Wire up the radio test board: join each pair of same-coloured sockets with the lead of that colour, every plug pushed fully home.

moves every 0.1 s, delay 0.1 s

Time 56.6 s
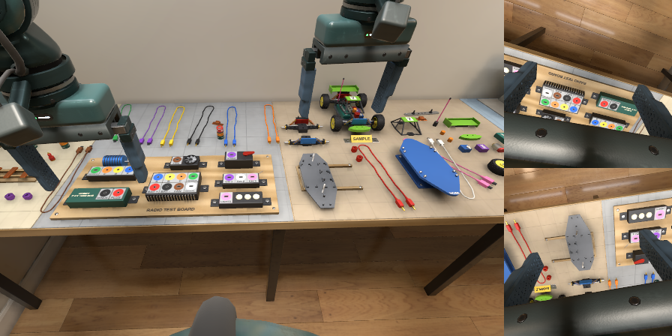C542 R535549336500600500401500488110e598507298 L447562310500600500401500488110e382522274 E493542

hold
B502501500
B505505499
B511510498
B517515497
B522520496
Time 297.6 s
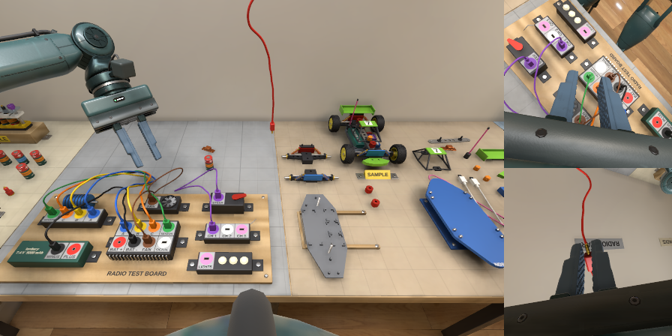C543 R517484352453564561421500439010e592494286 L453576335539576449421500439024e396530296 E500543

B508526500
B509529500
B510532500
B511535500
B511536500
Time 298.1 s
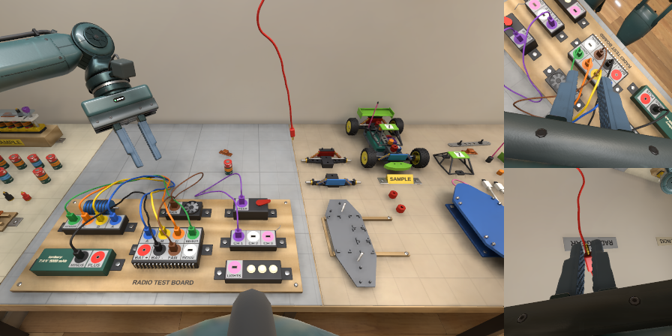C543 R517484352453564561421500439010e592494286 L453576335539577449421500439024e396530296 E500543

B511537500
B511536500
B511536500
B511535500
B511534499
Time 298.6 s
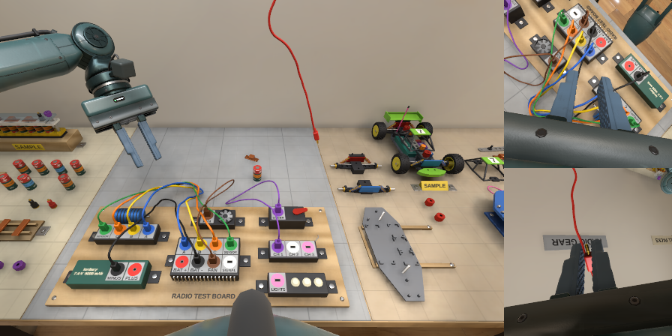C543 R517484352453564561421500439010e592494286 L453576335539576449421500439024e396530296 E500543

B510532499
B509530500
B508527500
B507523500
B506519500
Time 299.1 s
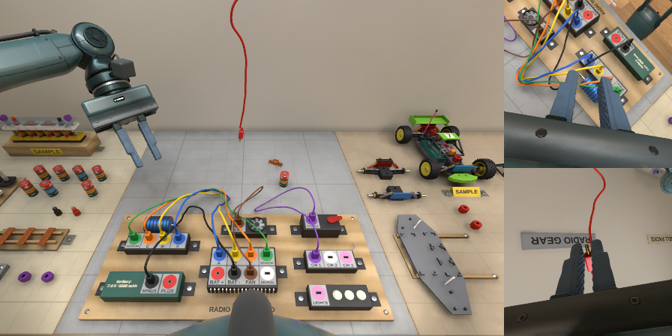C543 R517484352453564561421500439010e592494286 L453576335539576449421500439024e396530296 E500543

B505515500
B503510500
B502506500
hold
hold
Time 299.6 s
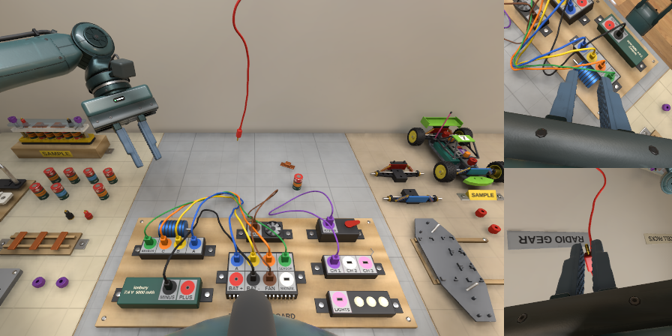C543 R517484352453565561421500439010e592494286 L453576335539576449421500439024e396530296 E500543

hold
hold
hold
hold
hold
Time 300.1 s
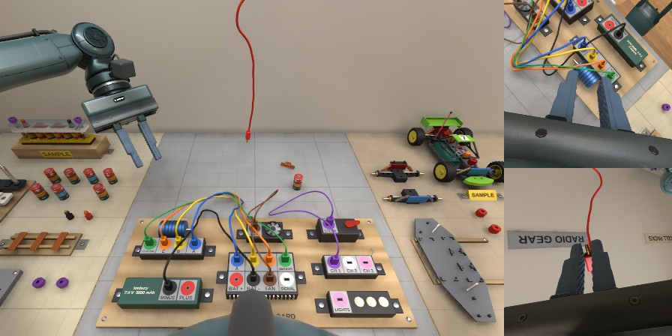C543 R517484352453564561421500439010e592494286 L453576335539576449421500439024e396530296 E500543

R500521500
R500543500 L501500501
R501555501
R501556500e521522499
R498557499e517520499
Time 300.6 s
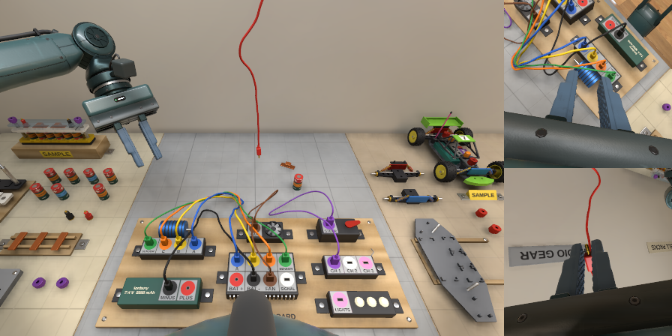C543 R517500353454564561420500439010e599501287 L453576335539576449421500439024e396530296 E500543

R495556498e514521501
R492556497e509519503
R489556496
R485554495
R481554494
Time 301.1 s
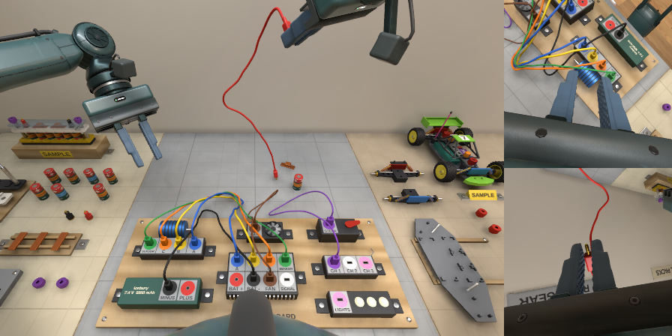C543 R514531351453564561421500439010e605512288 L453576335539576449421500439024e397530296 E500543

R479553493
R477552492e489516515
R476552491e484517517
R477551491e482522518 L502499501
R477551492e481527518 L512495508
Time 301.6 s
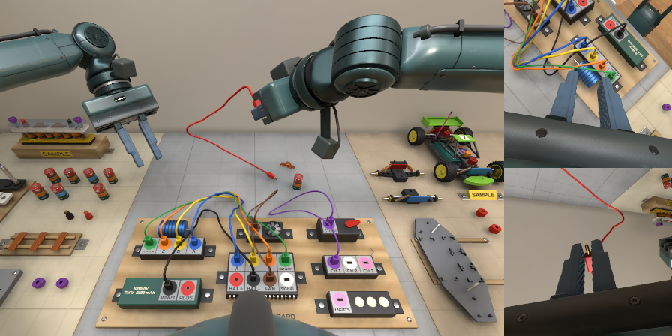C543 R502560347453565560421500439010e600522296 L453576335539576449421500439024e397530296 E500543

R477550493501500500500e479530517 L523489516
R479548493e480531514 L533485522
R480544493e480530511 L540484524e544495522
R484535494e484525508 L545491521e546495519
R489524496e488517505 L545502516
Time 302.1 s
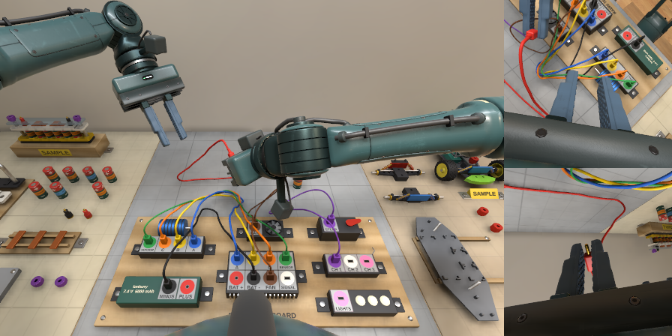C543 R490587343454564561421500439010e588537305 L467569344539576449421500439024e412527305 E500543

R495514498 L538519503
L528530492
L517528489
L509522490
R500500500 L504512494
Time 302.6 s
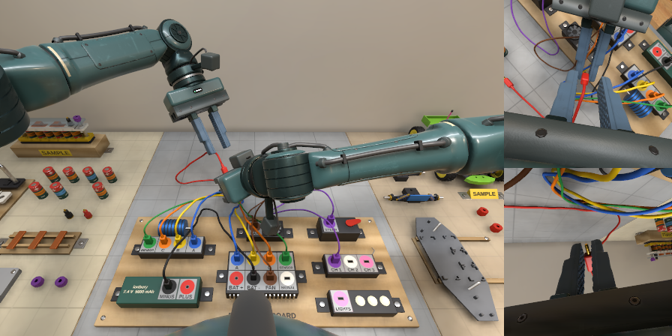C543 R487593342454564561421500439010e585542306 L485579345539576449421500439024e423532309 E500543

hold
hold
L499509501
L499519501e501507501
L500520499e501507501
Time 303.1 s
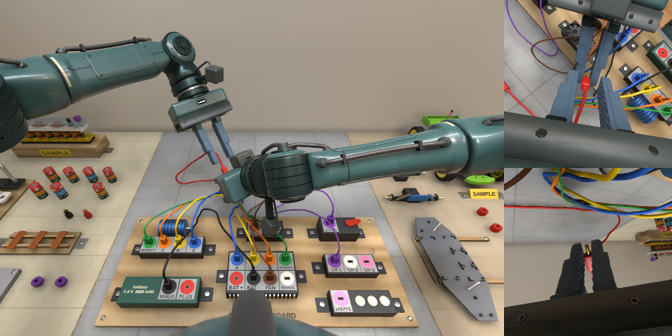C543 R487593342454564561421500439010e585542306 L486583344539577449421500439024e422534309 E500543

L502514497e499505500
L502509497e500504500
hold
hold
L500500500
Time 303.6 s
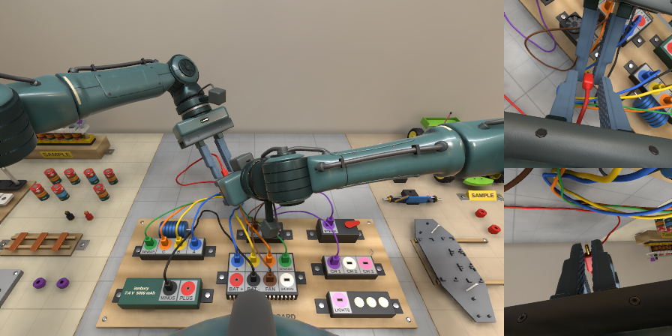C543 R487595342454564561421500439010e585543306 L487591343539576449421500439024e422538309 E500543

L500500500500500500476
hold
hold
L500500500
hold
